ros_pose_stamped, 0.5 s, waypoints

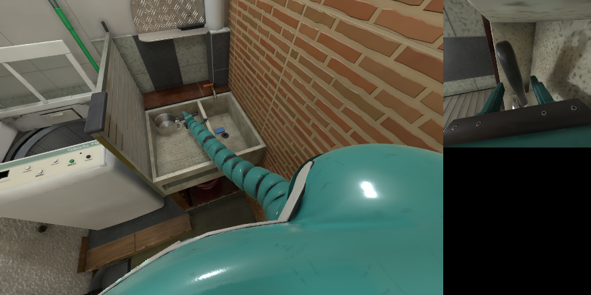R 911 -50 150, 95 21 -25, -21 -21 -95, 55. Camera 150 -26 850, 53 -19 -83, -34 -94 0
pose: {position: {x: 0.9113, y: -0.0500, z: 0.1498}, orientation: {x: -0.655, y: 0.444, z: -0.421, w: 0.443}}
gripper: {position: 0.0553}

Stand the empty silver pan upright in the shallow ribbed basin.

pose: {position: {x: 0.8680, y: -0.0559, z: 0.1709}, orientation: {x: -0.670, y: 0.490, z: -0.390, w: 0.400}}
gripper: {position: 0.0613}
